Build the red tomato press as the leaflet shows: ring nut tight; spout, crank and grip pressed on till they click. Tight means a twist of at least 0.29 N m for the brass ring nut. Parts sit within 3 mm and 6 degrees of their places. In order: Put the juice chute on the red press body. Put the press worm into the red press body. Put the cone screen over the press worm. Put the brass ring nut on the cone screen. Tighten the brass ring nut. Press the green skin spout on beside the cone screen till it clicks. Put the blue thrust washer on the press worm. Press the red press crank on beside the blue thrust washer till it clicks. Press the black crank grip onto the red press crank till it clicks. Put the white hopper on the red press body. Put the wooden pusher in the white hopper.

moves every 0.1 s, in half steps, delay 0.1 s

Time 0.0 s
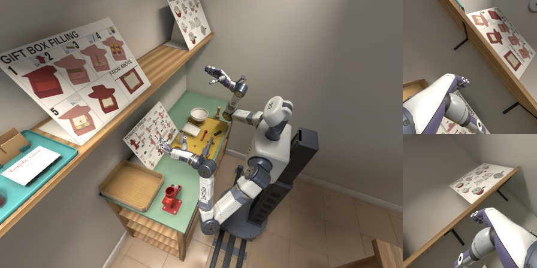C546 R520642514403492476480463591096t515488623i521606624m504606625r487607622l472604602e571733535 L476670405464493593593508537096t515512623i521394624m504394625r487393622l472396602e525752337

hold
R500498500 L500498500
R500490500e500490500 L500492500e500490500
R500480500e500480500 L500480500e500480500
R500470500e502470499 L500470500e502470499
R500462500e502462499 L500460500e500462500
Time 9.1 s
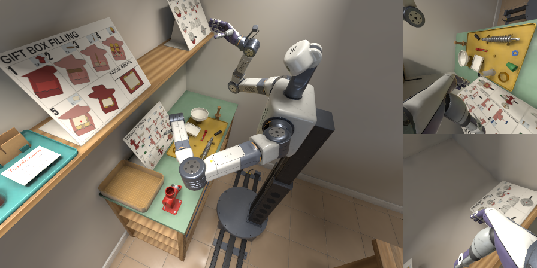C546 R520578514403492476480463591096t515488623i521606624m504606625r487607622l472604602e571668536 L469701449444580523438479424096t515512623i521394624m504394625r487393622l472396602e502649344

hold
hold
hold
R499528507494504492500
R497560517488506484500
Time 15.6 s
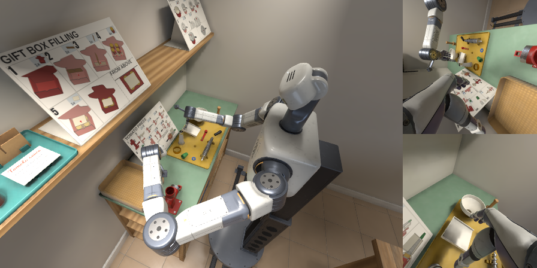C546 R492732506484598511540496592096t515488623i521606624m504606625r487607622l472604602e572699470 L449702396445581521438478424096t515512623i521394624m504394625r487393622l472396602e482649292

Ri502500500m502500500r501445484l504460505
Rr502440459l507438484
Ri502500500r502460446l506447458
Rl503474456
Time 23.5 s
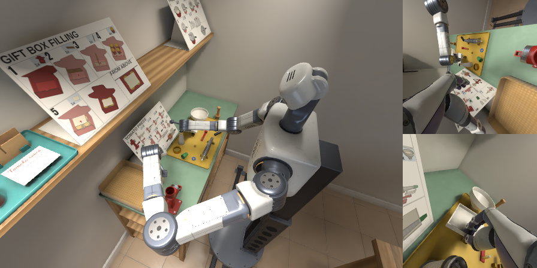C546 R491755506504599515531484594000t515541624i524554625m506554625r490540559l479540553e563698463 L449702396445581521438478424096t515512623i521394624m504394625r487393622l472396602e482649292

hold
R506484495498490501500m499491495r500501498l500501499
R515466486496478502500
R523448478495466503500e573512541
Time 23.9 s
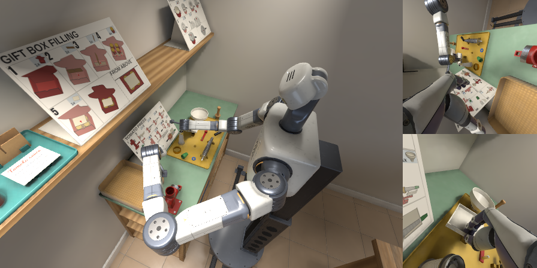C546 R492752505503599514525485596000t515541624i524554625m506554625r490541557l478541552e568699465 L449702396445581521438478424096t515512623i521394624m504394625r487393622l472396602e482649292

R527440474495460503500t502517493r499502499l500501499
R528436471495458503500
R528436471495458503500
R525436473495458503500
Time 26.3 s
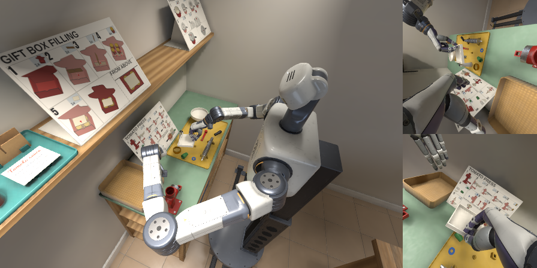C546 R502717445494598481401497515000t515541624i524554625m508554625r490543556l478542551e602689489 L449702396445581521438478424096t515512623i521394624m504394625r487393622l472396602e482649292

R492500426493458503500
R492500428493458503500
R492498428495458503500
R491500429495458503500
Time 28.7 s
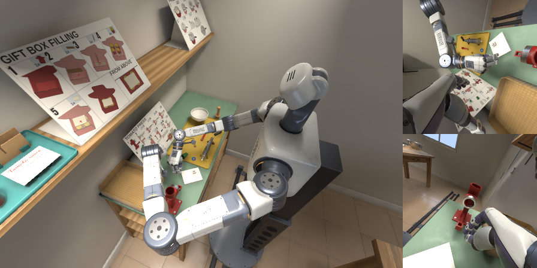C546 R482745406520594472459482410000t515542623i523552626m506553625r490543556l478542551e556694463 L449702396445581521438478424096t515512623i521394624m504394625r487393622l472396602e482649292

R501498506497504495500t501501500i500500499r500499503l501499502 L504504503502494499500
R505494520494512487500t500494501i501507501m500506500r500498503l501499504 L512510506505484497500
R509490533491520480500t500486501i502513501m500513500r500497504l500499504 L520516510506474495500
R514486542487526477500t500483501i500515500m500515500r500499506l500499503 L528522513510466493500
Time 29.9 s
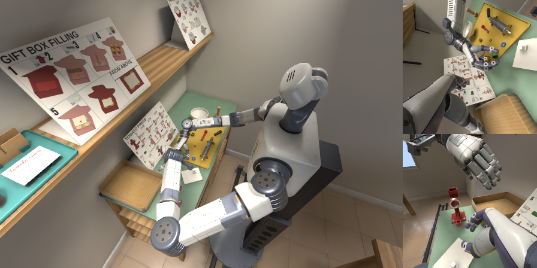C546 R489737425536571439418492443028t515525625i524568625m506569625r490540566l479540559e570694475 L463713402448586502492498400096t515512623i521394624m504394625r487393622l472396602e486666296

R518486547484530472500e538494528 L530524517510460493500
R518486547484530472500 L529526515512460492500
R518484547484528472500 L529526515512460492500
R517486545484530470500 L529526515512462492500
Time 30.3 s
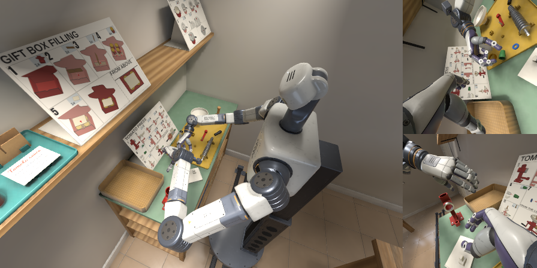C546 R492733434534557425408503461028t515525625i524568625m506569625r490540566l479540559e578693480 L468718405453588495519505402096t515512623i521394624m504394625r487393622l472396602e490677301

R517484545484530472500 L529524515510462493500e522544536
R518484547484530472500 L529526515509460491500
R520484546484530472500 L529526515509460491500
R519484544484528472500 L529526515512460492500
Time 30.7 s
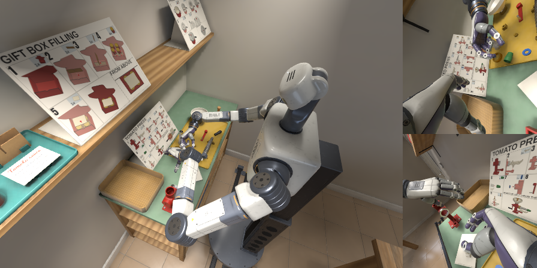C546 R495730442527542413404518479028t515525625i524568625m506569625r490540566l479540559e586692484 L474723407461591490544510411096t515512623i521394624m504394625r487393622l472396602e495686308

R519486544484528472500 L528524513510462493500
R519484544484530472500 L528526513510460493500
R521484543486530471500 L527526514510460493500
R521484543484530472500 L529526515512462492500
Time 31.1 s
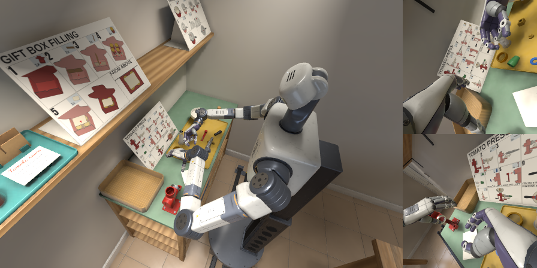C546 R499726450516529406406535495028t515525625i524568625m506569625r490540566l479540559e594689488 L480728410468594488567513427096t515512623i521394624m504394625r487393622l472396602e502694315

R522484545484530472500 L528526513512462492500e532532540
R521484543484530472500e543472526 L528524513510460493500
R521484543486530471500 L528524513510460493500
R521482543484530472500 L529526515509460491500
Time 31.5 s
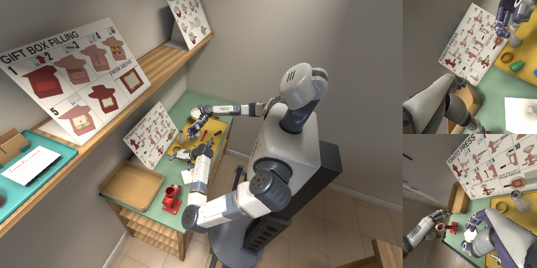C546 R502722458501518402415552509028t515525625i524568625m506569625r490540566l479540559e603684493 L486733412477596488584514448096t515512623i521394624m504394625r487393622l472396602e509700323

R521484543484530472500 L528526513509462491500
R521484543484528472500 L528524513510462493500
R521482543484528472500 L528524513512460492500
R522482541484530472500 L528526511512460492500
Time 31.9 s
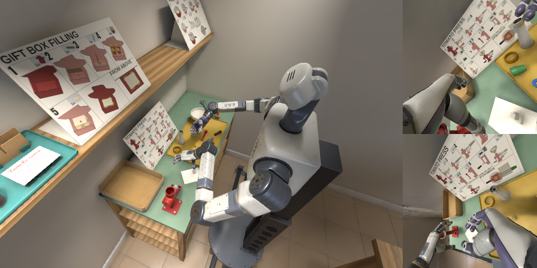C546 R505719467484509402429568518028t515525625i524568625m506569625r490540566l479540559e611678496 L491738415485598489595511472096t515512623i521394624m504394625r487393622l472396602e518705331

R519484535486526476500 L528526511512460492500
R516490528491520482500 L528526511510462493500e540512537
R509492518495512489500 L528526513510462493500e538510537
L528526513510460493500e535508536
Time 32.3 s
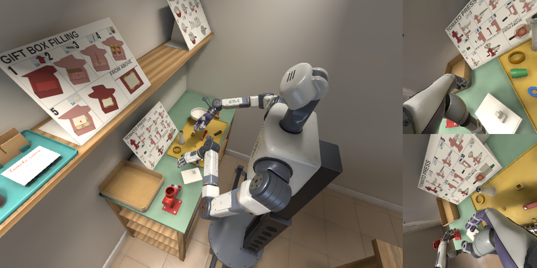C546 R508716472471506405442578523028t515525625i524568625m506569625r490540566l479540559e616672499 L497743417492600494600508499096t515512623i521394624m504394625r487393622l472396602e526708337

L530526512511460490500e523502534
L528524511511460490500e504494531
L523522511510466493500e494490525
L517516507506474495500e496492520
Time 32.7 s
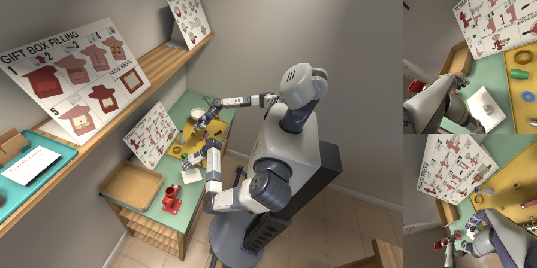C546 R508716473470505405442579522028t515525625i524568625m506569625r490540566l479540559e616672499 L503748420499600500597501525096t515512623i521394624m504394625r487393622l472396602e528708343

L513510505505484496500e499496512
hold
hold
hold
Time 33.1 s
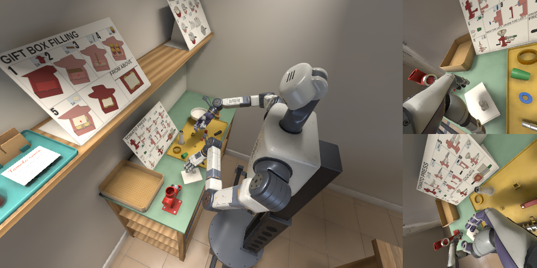C546 R508716473470505405442579522028t515525625i524568625m506569625r490540566l479540559e616672499 L504749421501600502595499532096t515512623i521394624m504394625r487393622l472396602e528707345

hold
Lr500502500
Li501500500m501500500r500520501l501508504
Li502500500r501552487l503537506
Lm502500500r502563458l507561486
Li502500500r502544447l507556457
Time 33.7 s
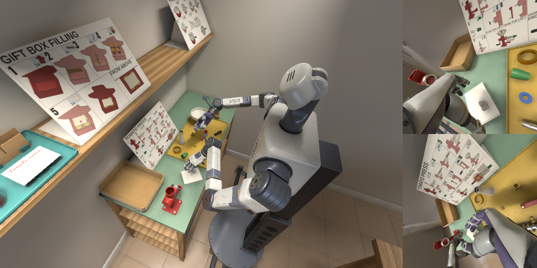C546 R508716473470505405442579522028t515525625i524568625m506569625r490540566l479540559e616672499 L504749421501600502595499532096t515512623i523395624m505394625r488444609l474433608e528707345

Lr502516459l505528452
Lr501502485l501504471
Lr500500498l500499493
L500502500t500495501i500507501m500506500r500500497l500500497
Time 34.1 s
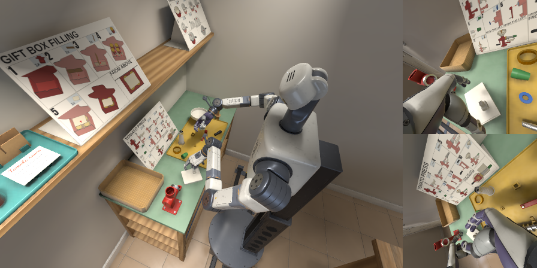C546 R508716473470505405442579522028t515525625i524568625m506569625r490540566l479540559e616672499 L504749421501600502595499532096t515512623i524395624m506394625r490461570l479461562e528707345

L500508500t500488501i500515501m500512500l500500498
L500516500498500501500t500488501i500514501m500512500e492496502
L499522503t500487500i500511500m500512500e488492503
L499526503t500488500i500511500m500512500e487492504
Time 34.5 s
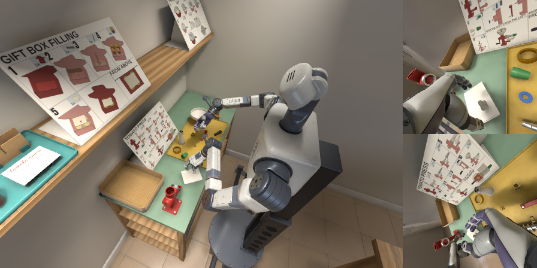C546 R508716473470505405442579522028t515525625i524568625m506569625r490540566l479540559e616672499 L504752421500600501595499532075t515499624i524410626m506407625r490460566l479461560e527707345

L498530501t500487500i500511500m500512500e490494503
L500530500498500501500t500487500i500511500m500512500e491496504
L498528501t500489500i500505500m500511500e492494506
L501528502t500497500i500505500m500505500e494494505
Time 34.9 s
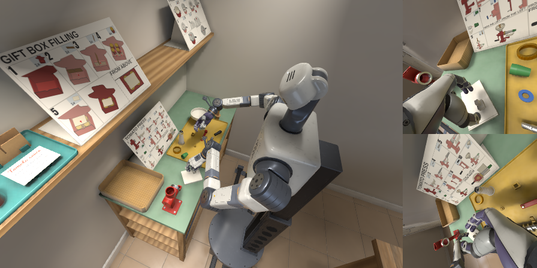C546 R508716473470505405442579522028t515525625i524568625m506569625r490540566l479540559e616672499 L504757421500600500595500532047t515484624i524423626m506422625r490460566l479461560e525706346

L501530502t500498500m500504500e494494505
L500532500e494496505
L500532500t500490499i499505499m500506499r500499498l500500498e494496505
L500530500t500497500i500502500m500502500r500500499l500500499e495496507
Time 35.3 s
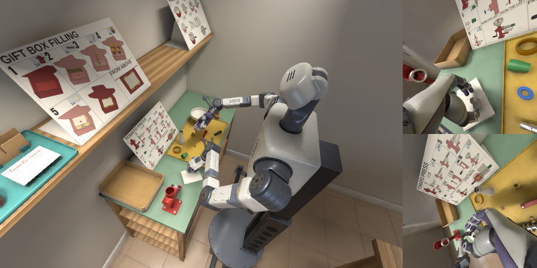C546 R508716473470505405442579522028t515525625i524568625m506569625r490540566l479540559e616672499 L504763421500600500595500532040t515481624i524426625m506426625r490460566l479461559e524705346

L500522500t499500500i500499500m500499500r500499500l500500501e493494508
L500516500t500504500r500500501l500500501e492494506
Le494496505
L500504500500498500500t500501500
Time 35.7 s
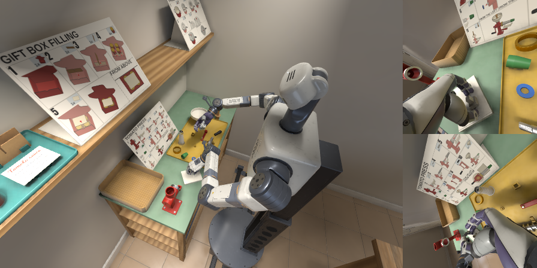C546 R508716473470505405442579522028t515525625i524568625m506569625r490540566l479540559e616671499 L504767421500600500595500532040t515481624i524425626m506426625r490460566l478461560e523704347

hold
hold
hold
Lt500495500i500505500m500505500
Le490496503
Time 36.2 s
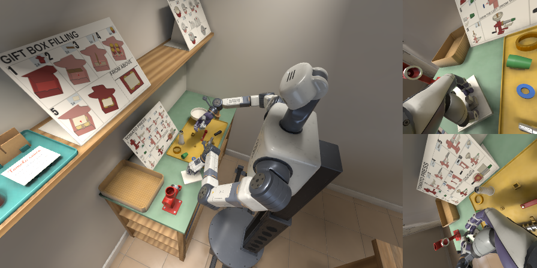C546 R508716473470505405442579522028t515525625i524568625m506569625r490540566l479540559e616671499 L504767421500600500595500533039t515480624i524426626m506426625r490460566l478461560e523704348

L500502500i500505500m500505500
Lt500496500i500506500m500505500
Li500505500m500505500
Lt500496500i500506500m500505500
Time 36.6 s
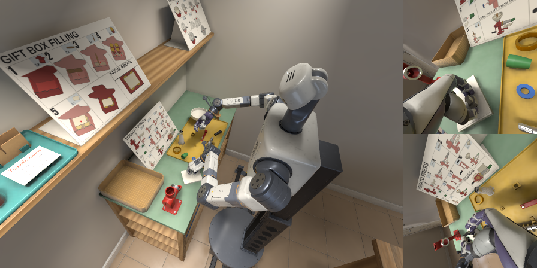C546 R508716473470505405442579522028t515525625i524568625m506569625r490540566l479540559e616672499 L504767421500600500595500533027t515475624i524433626m506433625r490460566l478461560e522703348

Lt500496500i500506500m500505500
Lt500496500i500506500m500505500
Lt500496500i500506500m500505500
Lt500499500i500502500m500501500
Lt501490497i499505498m500503498r500500499l501500499
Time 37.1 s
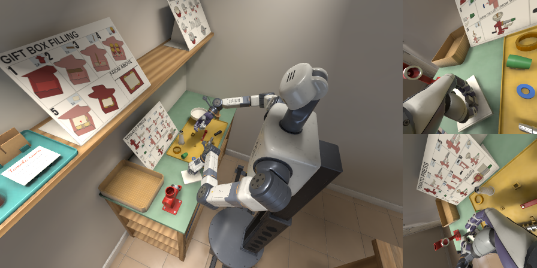C546 R508716473470505405442579522028t515525625i524568625m506569625r490540566l479540559e616672499 L504767421500600500595500533019t515473625i524439626m506438626r490460566l478461559e522703348

Lt502481494i498508496m500507496r500500497l501500497
Lt502476492i498511496m500510495
L500500500i498511496r500500497
Li498512496m499510496r500500497l501500497
hold
Lr500500497
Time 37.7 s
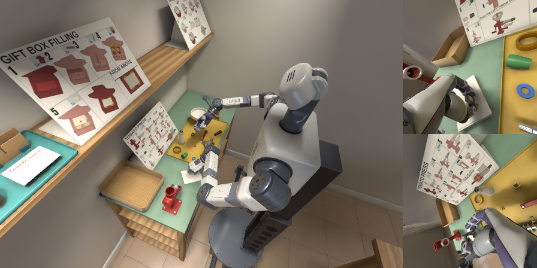C546 R508716473470505405442579522028t515525625i524568625m506569625r490540566l479540559e616672499 L504767421500600500595500533017t515471624i523439625m506439625r490460562l479461556e522703348

Lr500500497l500500498
hold
hold
Lr500499498l500499498
hold
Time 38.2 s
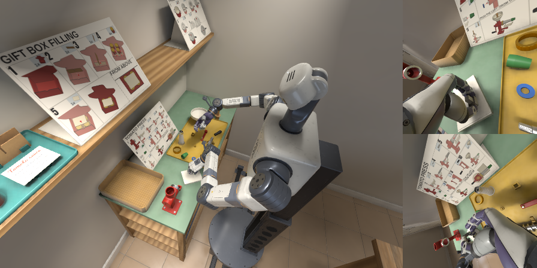C546 R508716473470505405442579522028t515525625i524568625m506569625r490540566l479540559e616672499 L504767421500600500595500533017t515471624i523439625m506439625r491459557l479460552e522703348

hold
Lr499499499l500499499
L500492500e489494501
L500478500e477484502
L500464500r500498499l500499500e466478503
L500460500e468478502
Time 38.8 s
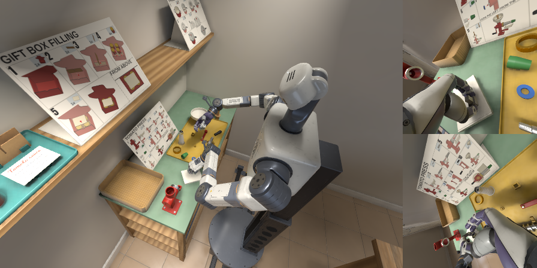C546 R508716473470505405442579522028t515525625i524568625m506569625r490540566l479540559e616671499 L504763421499600500595500533017t515471624i523439625m506439625r490458556l478459551e518701348

L500460500
L500460500
L500466500
hold
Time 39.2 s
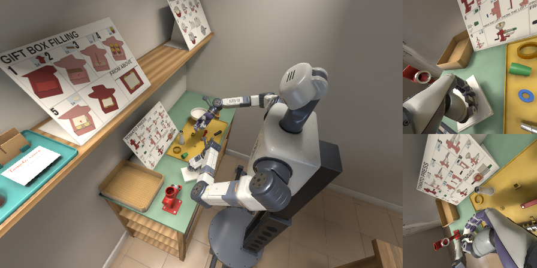C546 R508716473470505405442579522028t515525625i524568625m506569625r490540566l479540559e616671499 L504756421500600500595500532017t515471624i523439625m506439625r490457556l478458551e515699348

hold
hold
L496490500507500497500
L492482497516498492500
L487474495526494490500
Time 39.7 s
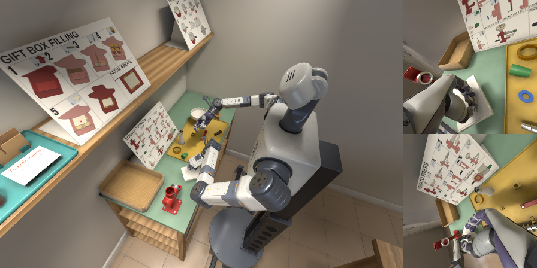C546 R508716473470505405442579522028t515525625i524568625m506569625r490540566l479540559e616672499 L504754421501600503595498533017t515471624i523439625m506439625r490457556l478458551e514699345

L486472493530492488500
L484468494532492487500e481502447
R499500498 L484468494532494487500
R497502490 L484468494533494486500
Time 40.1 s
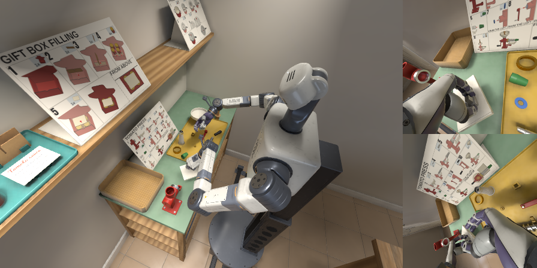C546 R508716473470505405442579522028t515525625i524568625m506569625r490540566l479540559e616672499 L501749421508597522592484535017t515471624i523439625m506439625r490457556l478458551e510700335

R495504480 L486468493533494486500
R494506469 L486470493532492487500
R494508465502502499500 L486472493532492487500
R494508461 L485474496532492487500
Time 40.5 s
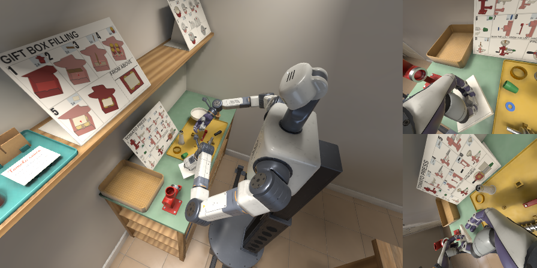C546 R507717469470505405442579522028t515525625i524568625m506569625r490540566l479540559e616673499 L499743421515589543588468534017t515471624i523439625m506439625r490457556l478458551e510701325

R495508462502502499500 L484476494532494487500e501502446
R493506461 L485478496532494487500e502500448
R493508461502502499500 L486480493533492486500e506502448
R493506461 L487482495533492486500
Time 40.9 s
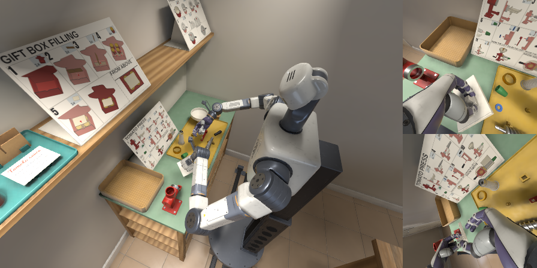C546 R506719461469507405443579524028t515525625i524568625m506569625r490540566l479540559e615674498 L496738421520576561584454530017t515471624i523439625m506439625r490457556l478458551e511701315

R494506463502502499500 L486484493533492486500
R493506461 L487486495532494489500
R493508461 L487490495532494487500
R493508461502502499500 L486490498532494487500
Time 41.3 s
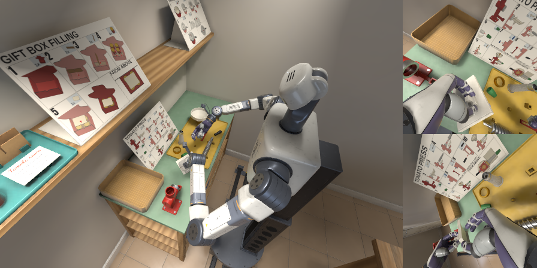C546 R504720454468508406444579525028t515525625i524568625m506569625r490540566l479540559e614675498 L494734420522559577578441523017t515471624i523439625m506439625r490457556l478458551e514703307

R494506463 L485492496533492486500
R494506461e487500502 L487494495533492486500e519502462
R495508462502500499500e487502500 L487496495533492486500e519502465
R494508461 L488496497533494486500e518502469
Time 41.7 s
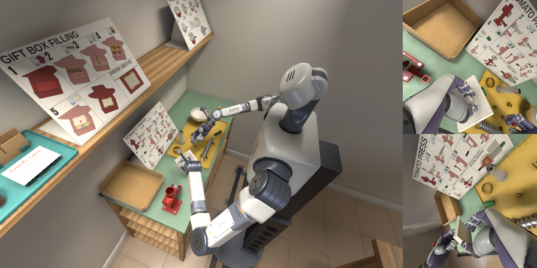C546 R503721446467509406444579526028t515525625i524568625m506569625r490540566l479540559e612676498 L491732420523539589571430512017t515471624i523439625m506439625r490457556l478458551e518703300

R493508461502502499500 L486496498533492486500e520504473
R493508461 L488496497532492487500
R494506463503502501500 L488496497530492488500
R495504471 L489498496524494491500
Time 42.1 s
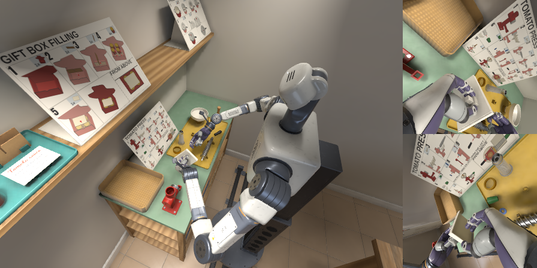C546 R502723439467510406445579528028t515525625i524568625m506569625r490540566l479540559e609678497 L488730420521517596564423500017t515471624i523439625m506439625r490457556l478458551e521704295

R497502479 L492496497519496493500
R497502490
hold
hold
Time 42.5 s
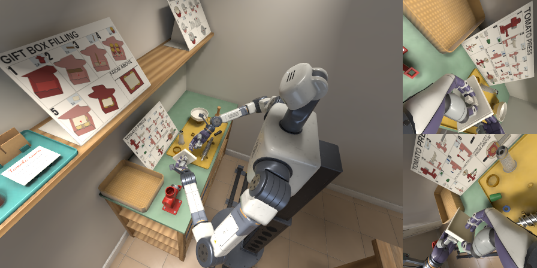C546 R501723435466510406444578529028t515525625i524568625m506569625r490540566l479540559e608679496 L487729420519506598561421493017t515471624i523439625m506439625r490457556l478458551e522704294

hold
hold
R497500490t500506500i500496500m500496500
R494502478
R490502469502500499500i500496500m500496500
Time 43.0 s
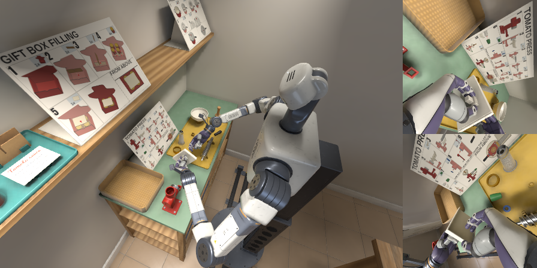C546 R501724434466510406444578529022t515529625i524565625m506566625r490540566l479540559e608679496 L487729420519506598561421493017t515471624i523439625m506439625r490457556l478458551e522704294

R489504468t500503499i500499500m500499500
R491502471t501510497i499496499m500495499r500500498l500500499
R493504477t500503499i500499500m500499500r500500499l500499500
R494502483t500508498i499497499m500496499r500500498l500500499
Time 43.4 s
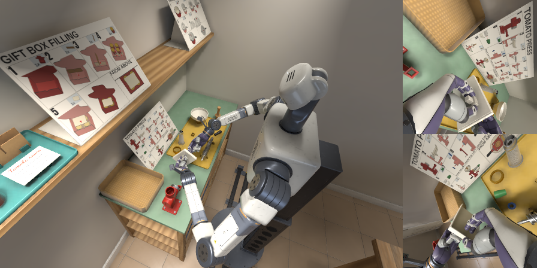C546 R499724428466511407445578529011t516536623i523562625m506562625r490540565l479539559e605682494 L487729420519506598561421493017t515471624i523439625m506439625r490457556l478458551e522704294

R495502485t501510497i499495499m500495498r500500497l500500497
R497500488t499495502i500500501m500501501r500500501l500500501
R497500490t500491502i501502501
Rt500488503r500500502l500500502 L501498502
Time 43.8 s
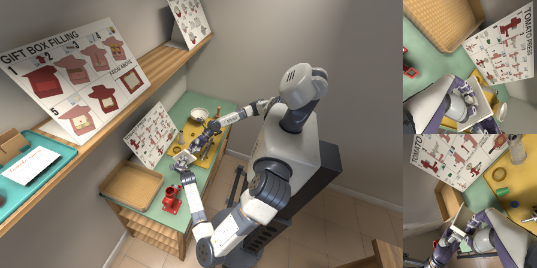C546 R498724426466511407445578529012t515535624i523561625m506562625r490540565l478539559e604683493 L487729420519506598561421493017t515471624i523439625m506439625r490457556l478458551e522704294

Rt500495501r500500501
Rt500499500
hold
Rt500501500
Rt500506500i500496500m500494500
Rt500505500
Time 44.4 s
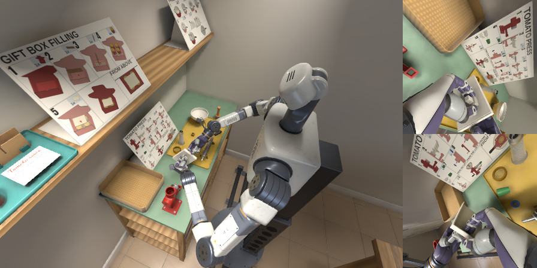C546 R498724426466511407445578529016t515531625i524562625m506562626r490540566l478539559e604683493 L487729420519506598561421493017t515471624i523439625m506439625r490457556l478458551e522704294

R499500498t500506500i500495500m500494500
Rt500505500i500495500m500494500
Rt500505500i500495500m500494500
R500500500t500503500i500495500m500494500
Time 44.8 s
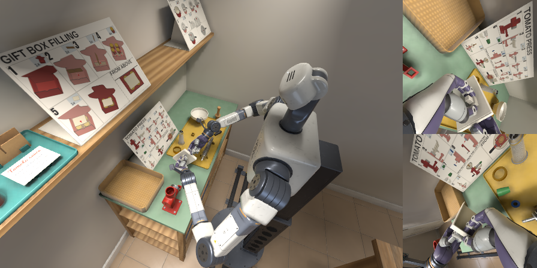C546 R498724426466511407445578529003t515537625i524556625m506554626r490540566l478539559e604684493 L487729420519506598561421493017t515471624i523439625m506439625r490457556l478458551e522704294

Rt500500499i500495500m500496499
Rt500506498i499499499m500497498
Rt501514495i499496498m499495497r500501498l501500498 Lt501478493i499512496
Rt502522492i498494496m499492495r500500497
